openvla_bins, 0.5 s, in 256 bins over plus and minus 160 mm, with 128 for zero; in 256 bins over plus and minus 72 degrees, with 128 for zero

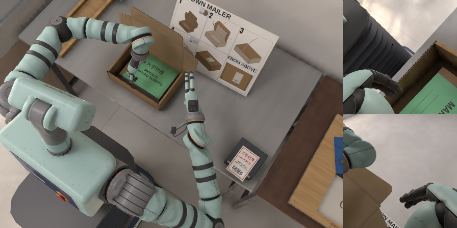R 60 -99 1183, -5 -62 78, -3 -78 -62, 81, tips 13 -10 103, 18 89 104, 3 90 105. L -130 -179 1334, 20 5 98, 53 -84 -6, 61, tips 13 -3 105, 18 -76 105, 3 -76 105. Base. Camera 1318, -1 -34 -94

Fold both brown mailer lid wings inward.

122 120 127 128 128 129 255 128 128 128 128 128 128 128 128 128 120 121 125 126 132 128 168 128 126 128 128 132 128 128 132 128 128 128 128
